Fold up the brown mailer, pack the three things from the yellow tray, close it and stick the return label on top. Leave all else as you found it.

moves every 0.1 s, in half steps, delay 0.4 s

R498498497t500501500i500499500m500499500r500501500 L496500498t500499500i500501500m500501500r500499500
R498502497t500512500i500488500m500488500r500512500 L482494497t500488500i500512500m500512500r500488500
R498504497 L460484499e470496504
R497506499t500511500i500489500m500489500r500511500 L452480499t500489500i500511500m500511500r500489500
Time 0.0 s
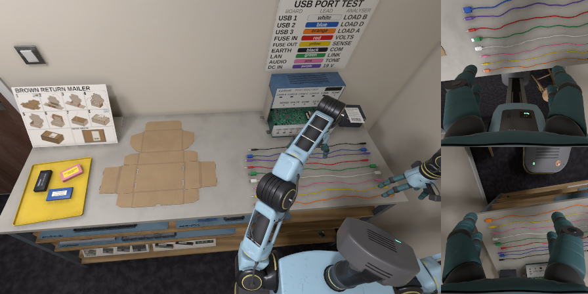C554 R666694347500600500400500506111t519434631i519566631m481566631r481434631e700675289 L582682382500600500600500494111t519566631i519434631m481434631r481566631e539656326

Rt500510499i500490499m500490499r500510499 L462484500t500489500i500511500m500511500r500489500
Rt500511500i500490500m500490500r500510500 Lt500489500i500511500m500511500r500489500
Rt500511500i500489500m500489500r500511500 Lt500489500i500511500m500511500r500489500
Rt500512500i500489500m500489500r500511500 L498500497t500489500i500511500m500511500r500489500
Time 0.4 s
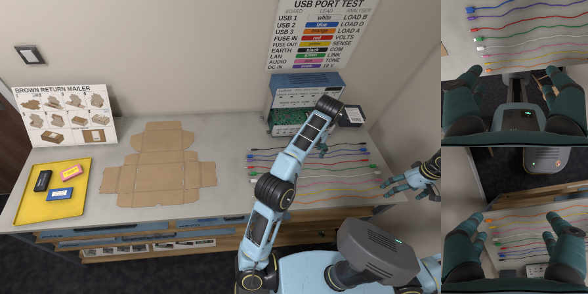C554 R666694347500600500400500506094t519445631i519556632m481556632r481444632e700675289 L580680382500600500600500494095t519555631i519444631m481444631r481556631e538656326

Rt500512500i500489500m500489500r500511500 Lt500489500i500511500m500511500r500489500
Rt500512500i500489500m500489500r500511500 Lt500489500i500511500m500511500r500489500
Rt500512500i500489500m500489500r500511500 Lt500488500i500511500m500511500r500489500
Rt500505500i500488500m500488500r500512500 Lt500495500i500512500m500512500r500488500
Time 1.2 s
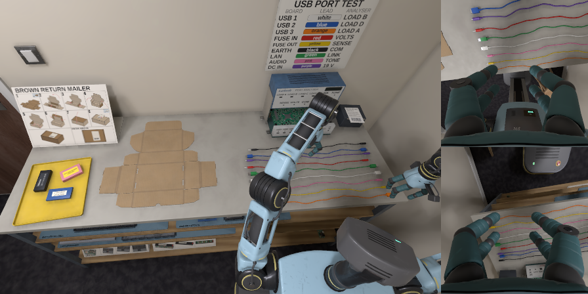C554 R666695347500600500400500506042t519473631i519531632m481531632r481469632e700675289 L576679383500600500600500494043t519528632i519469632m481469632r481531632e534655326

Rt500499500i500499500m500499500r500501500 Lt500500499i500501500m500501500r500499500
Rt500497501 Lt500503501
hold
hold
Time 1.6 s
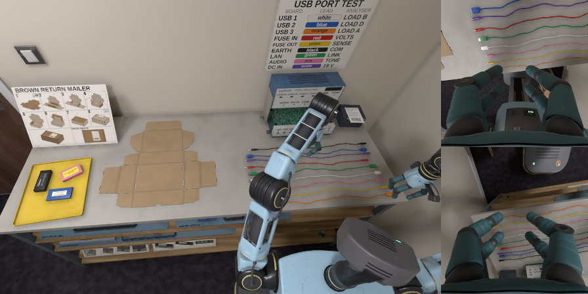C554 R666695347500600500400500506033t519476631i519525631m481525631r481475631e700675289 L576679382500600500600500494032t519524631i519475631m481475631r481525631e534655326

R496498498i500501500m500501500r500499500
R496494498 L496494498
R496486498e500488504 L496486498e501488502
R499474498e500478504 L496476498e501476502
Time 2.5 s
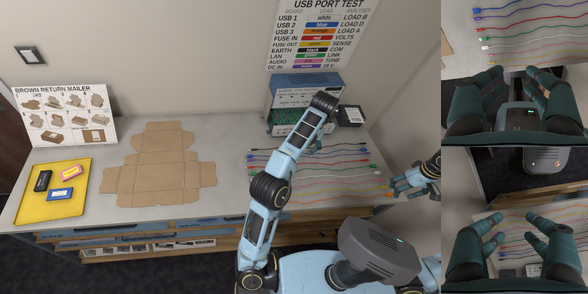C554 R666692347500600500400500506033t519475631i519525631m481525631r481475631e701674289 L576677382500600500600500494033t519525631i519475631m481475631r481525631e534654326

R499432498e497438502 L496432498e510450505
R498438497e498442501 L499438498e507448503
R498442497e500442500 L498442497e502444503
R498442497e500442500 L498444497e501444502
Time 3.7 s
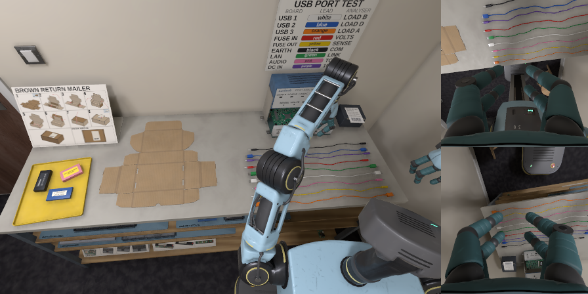C554 R666664347500600500400500506033t519475631i519525631m481525631r481475631e700647290 L576649382500600500600500494033t519525631i519475631m481475631r481525631e535628326

R496442498e501442502 L496442498e501444502
R498442497e500442500 L496442498e501444502
R498442497e500442500 L498440497e504444502
R498440497e498442501 L498440497e504444502
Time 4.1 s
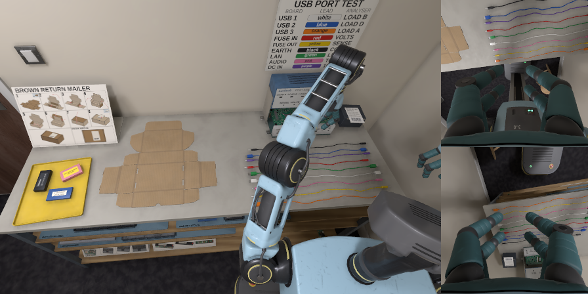C554 R666654347500600500400500506033t519475631i519525631m481525631r481475631e700636290 L576639382500600500600500494033t519525631i519475631m481475631r481525631e535616326

R496440498e499442503 L498442497e502444503
R496440498e499440503 L496442498e502444503
R497440499e499440503 L496440498e502444503
R497440499e498440501 L496440498e501442502
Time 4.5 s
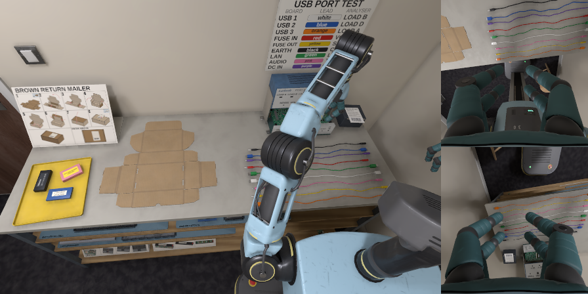C554 R666645347500600500400500506033t519475631i519525631m481525631r481475631e700626290 L576629382500600500600500494033t519525631i519475631m481475631r481525631e535607326

R498438497e498440501 L498438497e504442502
R498438497e498440501 L498440497e503442501
R498440497e500440500 L498440497e501442502
R498444497e501442502 L495446496e496440500
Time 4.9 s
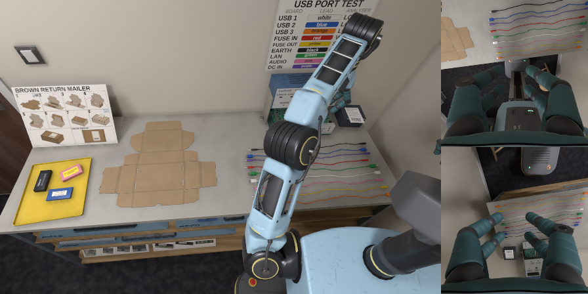C554 R666637347500600500400500506033t519475631i519525631m481525631r481475631e700619290 L576621382500600500600500494033t519525631i519475631m481475631r481525631e535600326

R496454498e503448501 L496454498e491440501
R496464498e503460501 L496464498e493454500
R496476498e501472502 L498476497e498470501
hold
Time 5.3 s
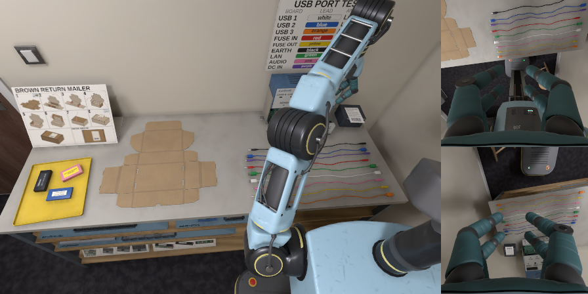C554 R666627347500600500400500506033t519475631i519525631m481525631r481475631e700610290 L576612382500600500600500494033t519525631i519475631m481475631r481525631e535591326

hold
hold
hold
hold
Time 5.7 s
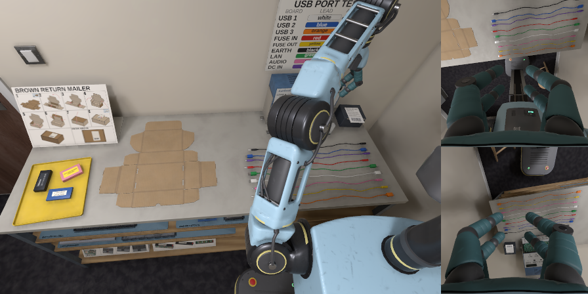C554 R666622347500600500400500506033t519475631i519525631m481525631r481475631e701602289 L576606382500600500600500494033t519525631i519475631m481475631r481525631e534582326

B500502500
B499508501
B497516502
B495524504
B494532505
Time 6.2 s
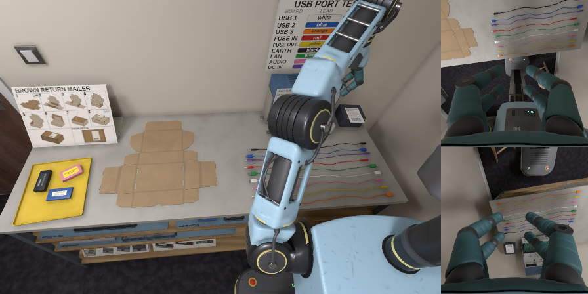C554 R666621347500600500400500506033t519475631i519525631m481525631r481475631e701602289 L576606382500600500600500494033t519525631i519475631m481475631r481525631e534582326

B493539506
B492546506
B490552507
L498500497 B489558508
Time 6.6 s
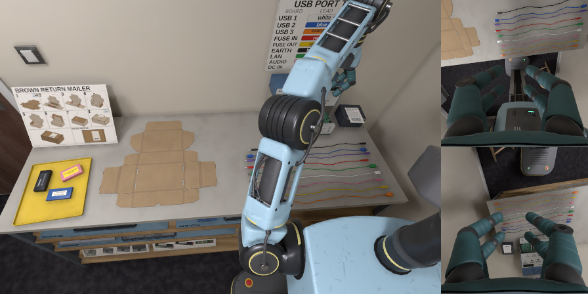C554 R656622347500600500400500505033t519475631i519525631m481525631r481475631e691602290 L566606381500600500600500495033t519525631i519475631m481475631r481525631e523581324

B489562509
B488566510
B487570510
B486572511
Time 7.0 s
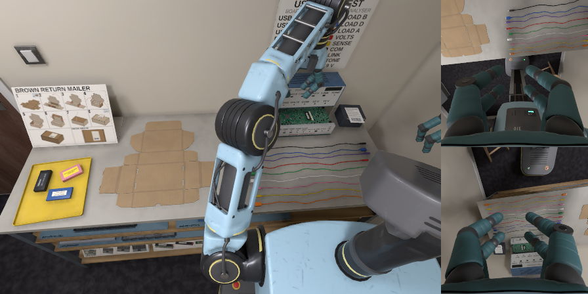C554 R634622346500600500400500503033t519475631i519525631m481525631r481475631e670602289 L543606378500600500600500497033t519525631i519475631m481475631r481525631e502581320

B487574511
B486575511
B486575510
B486573510
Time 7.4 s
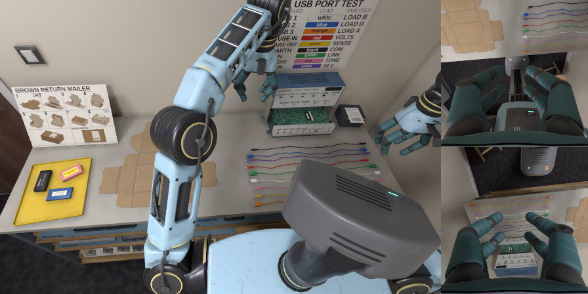C554 R607621344500600500400500500033t519475631i519525631m481525631r481475631e649602288 L515606374500600500600500500033t519525631i519475631m481475631r481525631e480581316

B487571510
B487569510
B488566510
B489561509
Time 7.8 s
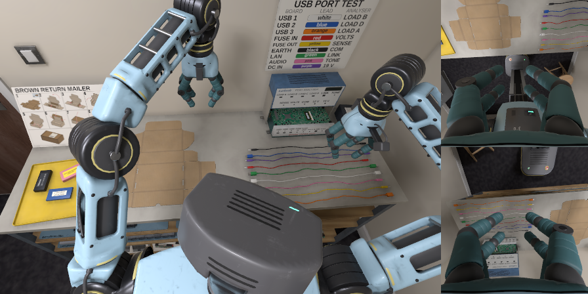C554 R569621340500600500400500497033t519475631i519525631m481525631r481475631e610602285 L477606367500600500600500503033t519525631i519475631m481475631r481525631e440582307

B490556508
B491550507
B492544507
B493537506
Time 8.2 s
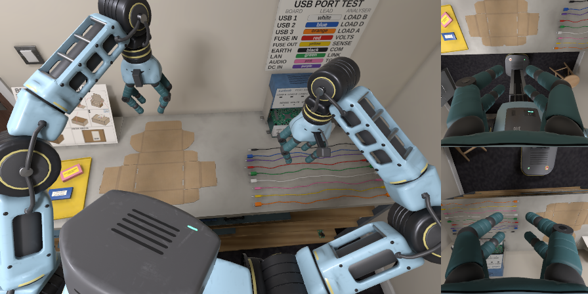C554 R543621336500600500400500494033t519475631i519525631m481525631r481475631e588602283 L450606361500600500600500505033t519525631i519475631m481475631r481525631e418582301

B494530504
B496523503
B498515502
hold
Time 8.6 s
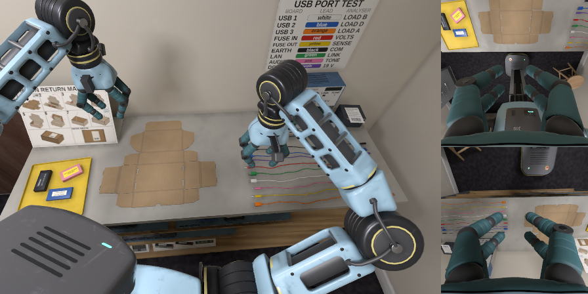C554 R519621333500600500400500492033t519475631i519525631m481525631r481475631e563602280 L426606356500600500600500508033t519525631i519475631m481475631r481525631e392582294

hold
hold
hold
hold
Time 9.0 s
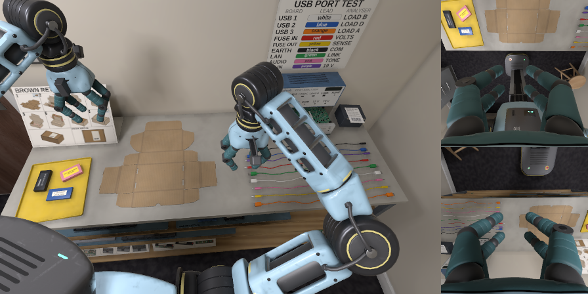C554 R512621331500600500400500492033t519475631i519525631m481525631r481475631e556602280 L418606354500600500600500508033t519525631i519475631m481475631r481525631e386582292

hold
hold
hold
hold
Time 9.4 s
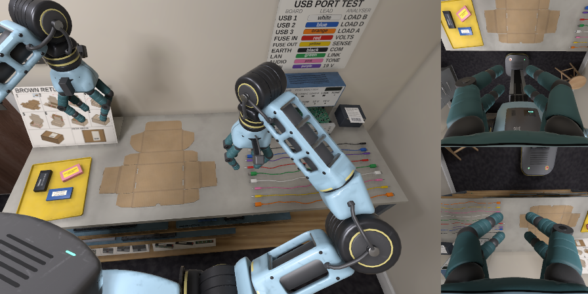C554 R514622332500600500400500492033t519475631i519525631m481525631r481475631e556602279 L420606354500600500600500508033t519525631i519475631m481475631r481525631e385582292

hold
hold
hold
hold
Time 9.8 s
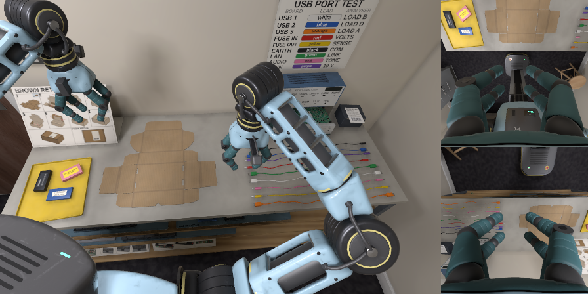C554 R513621332500600500400500492033t519475631i519525631m481525631r481475631e556602280 L419606354500600500600500508033t519525631i519475631m481475631r481525631e385582292

L498500497
L502508499498498497500
L513522502495498491500
L525542506490494483500
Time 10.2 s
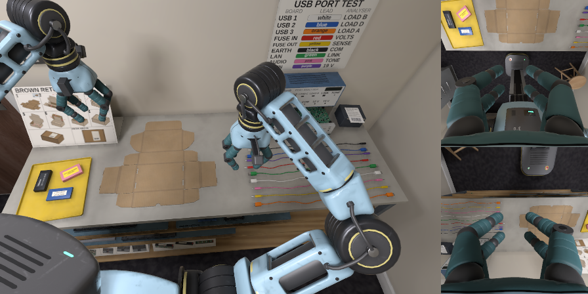C554 R513621332500600500400500492033t519475631i519525631m481525631r481475631e556602279 L419606354500600500600500508033t519525631i519475631m481475631r481525631e385582292

L537562507483490475500
L550580509476486468500e473542545
L564594505468480459500e465554554
L579602498460472450500e458566561
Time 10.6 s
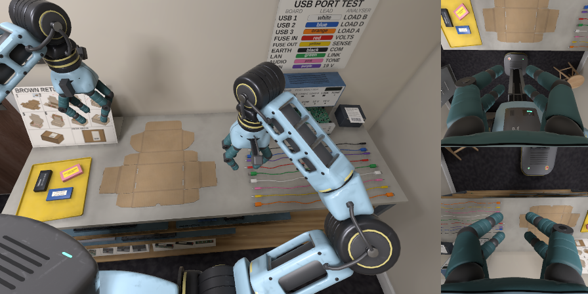C554 R513621332500600500400500492033t519475631i519525631m481525631r481475631e556602279 L421608354502600498600498509033t519525631i519475631m481475631r481525631e385582293

L591604488449464444500e453580562
L602596479437456440500e447596563
L606582470424448437500e442612562
L604560467408442434500e436628556
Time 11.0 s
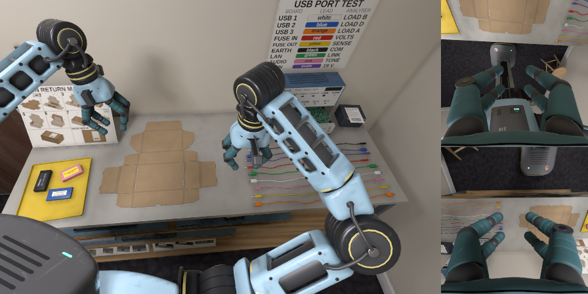C554 R513621332500600500400500492033t519475631i519525631m481525631r481475631e556602279 L431622356524596483596480521033t519525631i519475631m481475631r481525631e380590301

L592536470394436434500e431642547
L574510478379432436500e428654535
L546490495362432439500e422666515
L515474517348434443500e425674497
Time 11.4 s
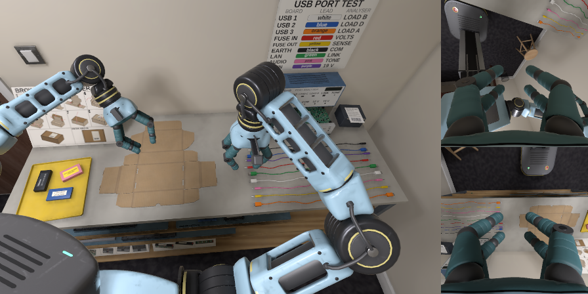C554 R513621332500600500400500492033t519475631i519525631m481525631r481475631e556602279 L449636351558571461577466554033t519525631i519475631m481475631r481525631e372605311

L478470544336438443500e425680478
L437478574326442442500e424680453
L401518622331430439500
L380590672360404455500e427622427
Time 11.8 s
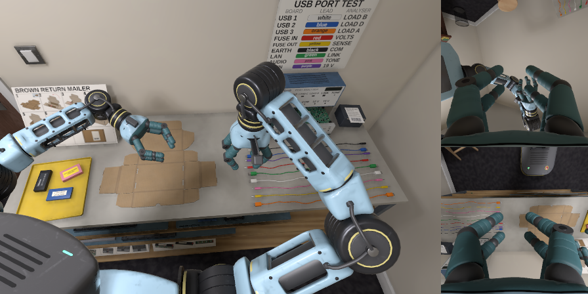C554 R513621332500600500400500492033t519475631i519525631m481525631r481475631e556602279 L460635350589516458542500591033t519525631i519475631m481475631r481525631e360629315

L370684702400378494500e440578436
L358774693428370547500e448536450
L337836647439380592500e454512460
L317848584434404618500e460498469
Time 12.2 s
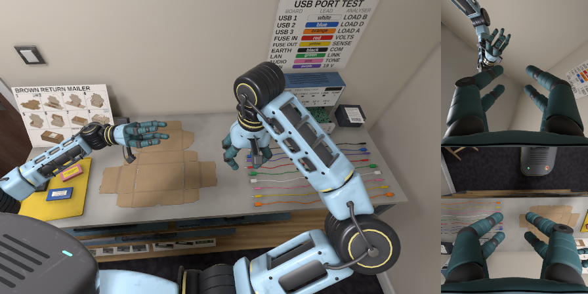C554 R513621332500600500400500492033t519475631i519525631m481525631r481475631e556602279 L452633363595470495524562575033t519525631i519475631m481475631r481525631e351650309

L312814522427430622500e468490478
L325740483423450611500e479484489
L344658467427460594500e492480502
L364590462430470581500e502478511
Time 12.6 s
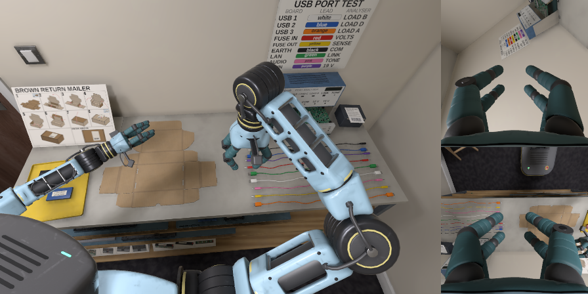C554 R513621332500600500400500492033t519475631i519525631m481525631r481475631e556602279 L430674395577500564466585541034t519525632i519475631m481475631r481525631e342659301

L378548455434480571500e507476515
L388520447434490561500e508476516
L400500440435502554500e509480515
L411488432435512543500e509482515
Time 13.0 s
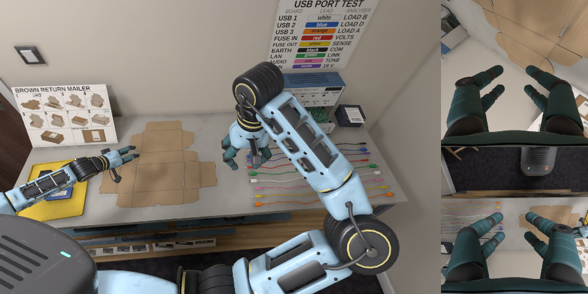C554 R513621331500600500400500492033t519475631i519525631m481525631r481475631e556602279 L399714394534567566415552491034t519525632i519475631m481475631r481525631e337657298

L429476431438518533500e509480515
L445472430443522521500e508482514
L459468436450522514500e507486512
L470470443456522508500e509490511
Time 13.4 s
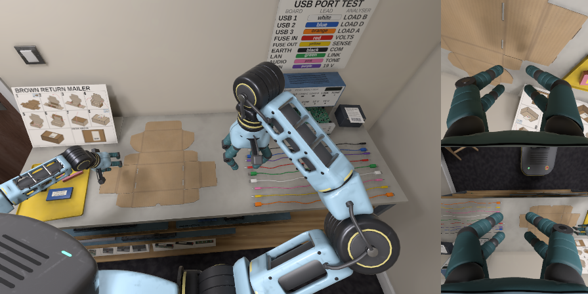C554 R513621332500600500400500492033t519475631i519525631m481525631r481475631e556602279 L382717385507592539404518477034t519525632i519475631m481475631r481525631e338653299

L479474454465518505500
L486480466474514504500
L490484480485508502500
L495490489
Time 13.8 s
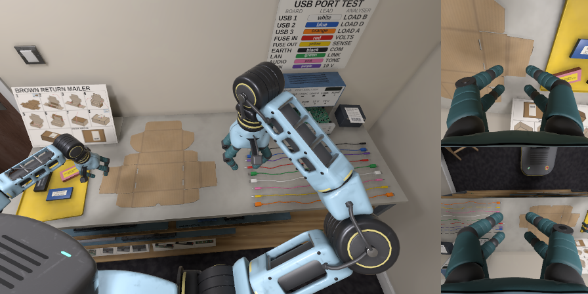C554 R513621332500600500400500492033t519475631i519525631m481525631r481475631e556602279 L375714376501599514401504484034t519525632i519475631m481475631r481525631e338651300

hold
hold
hold
hold
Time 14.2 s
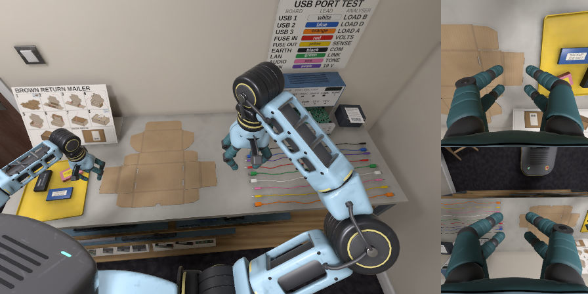C554 R513621332500600500400500492033t519475631i519525631m481525631r481475631e556602279 L372711370500600501400500492034t519525632i519475631m481475631r481525631e338650301

R498500497498498501500
R491506496499492506500
R479514496496482512500
R465524496492468521500
R451534493489454532500
R435540490488442542500
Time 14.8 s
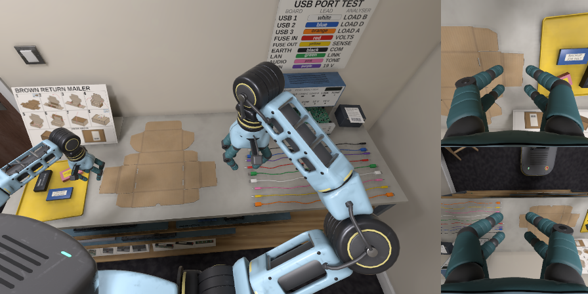C554 R513621332500600499400500491033t519475631i519525631m481525631r481475631e556602279 L372711370500600500400500492034t519525632i519475631m481475631r481525631e338650301

R422542484490432556500e510530513
R408540477491424569500
R398534471495422583500
R390524467500422596500
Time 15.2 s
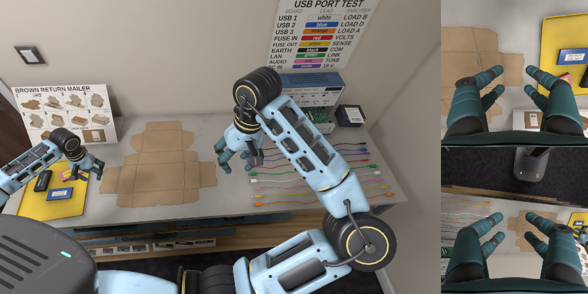C554 R507625331488599494404487474034t519475631i519525631m481525631r481475631e556604281 L372710370500600500400500492034t519525632i519475631m481475631r481525631e339650301

R389508468507428611500
R392490473514438623500
R401472484522456632500
R414456501528478638500
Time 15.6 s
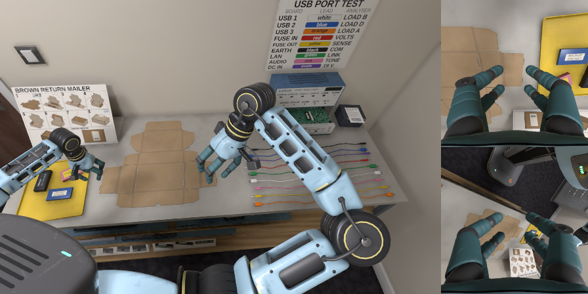C554 R492632328459589479433455441034t519475631i519525631m481525631r481475631e558610283 L372711370500600500400500492034t519525632i519475631m481475631r481525631e338650301

R433448525534502636500
R458448554537530630500
R484460585538558615500
R510484611535584596500
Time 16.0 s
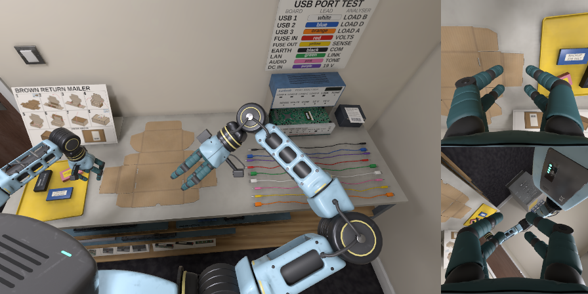C554 R474630324422551464495437423034t519475631i519525631m481525631r481475631e561619285 L372711370500600500400500492034t519525632i519475631m481475631r481525631e338650301

R533522637529604567500
R548576666521620530500
R547634692504626483500
R536682703485616446500
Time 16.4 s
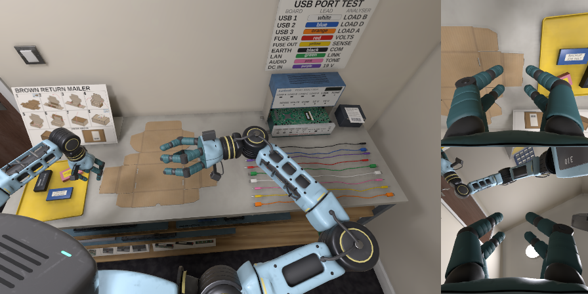C554 R466620333402494481520461410034t519475631i519525631m481525631r481475631e564629281 L372711370500600500400500492034t519525632i519475631m481475631r481525631e338650301

R523712690470596417500
R516724659457574404500
R516722622450558399500e453512599 Le503502501
R526706588444548401500e446516599
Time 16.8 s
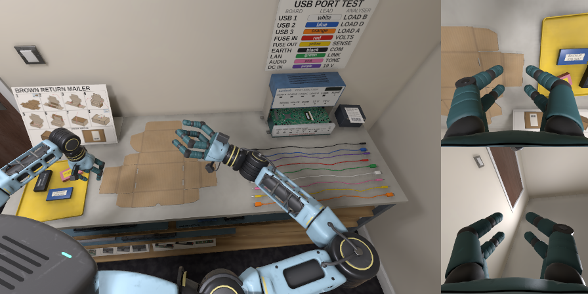C554 R473635365413481546459472413034t519475631i519525631m481525631r481475631e565635278 L373710370500600500400500492034t519525632i519475631m481475631r481525631e338650301

R535684561437540409500e438528597
R540656539433538421500e435528589
R541626522430536435500e429528586
R535604500430534447500e428528577
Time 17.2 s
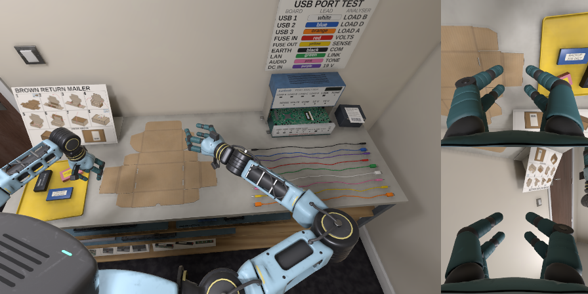C554 R476667388435528571424484437034t519475631i519525631m481525631r481475631e561635289 L372711370500600500400500492034t519525632i519475631m481475631r481525631e339650301

R525584480431530456500e429532567
R516568462430526463500e429530560
R510556452433524471500e433530551
R509544445436526480500e439530542
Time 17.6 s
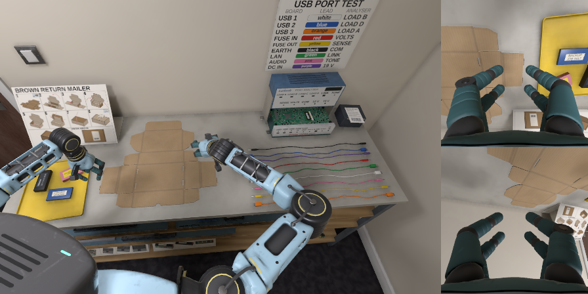C554 R484693395470573562410499457034t519475631i519525631m481525631r481475631e552639303 L372711370500600500400500492034t519525632i519475631m481475631r481525631e338650301

R509536445443530488500e449530531
R512528450449534494500e456528524
R513522457457534496500e466524516
R510514466467528497500e474518511
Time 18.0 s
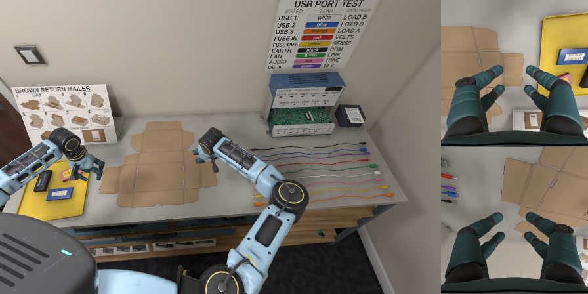C554 R487706388494595529404503471034t519475631i519525631m481525631r481475631e540645314 L372711370500600500400500492034t519525632i519475631m481475631r481525631e338650301

R506508475478518499500e482512509
Re489508505
hold
hold
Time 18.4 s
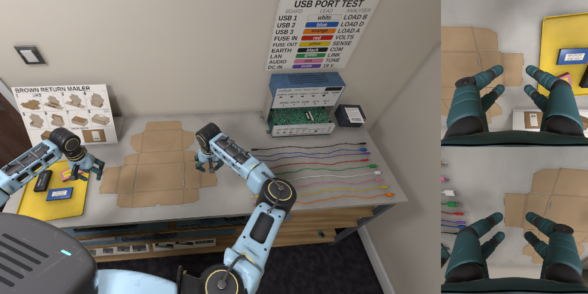C554 R489710381500600505401500488034t519475631i519525631m481525631r481475631e535649316 L372711370500600500400500492034t519525632i519475631m481475631r481525631e338650301

hold
R501500502503500501500 L498502501
R496512521517500501500 L498514520512500500500
R494530544533500503500 L498530543527500502500
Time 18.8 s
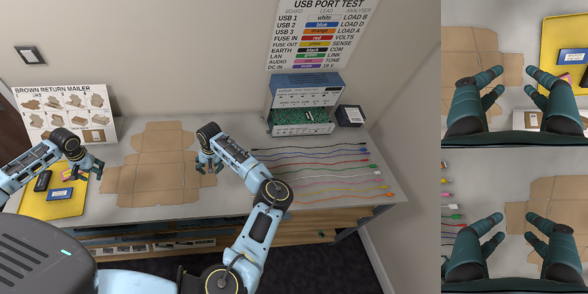C554 R489711379500600500400500492034t519475631i519525631m481525631r481475631e534650317 L372711370500600500400500492034t519525632i519475631m481475631r481525631e338650301

R488550573554500504500 L497550572544500503500
R488566594569500505500 L497566594557500505500
R484574608580500507500 L496576608565500507500
R483578614585500509500 L496580615570500506500
R481578615588498509500 L497580617572500507500
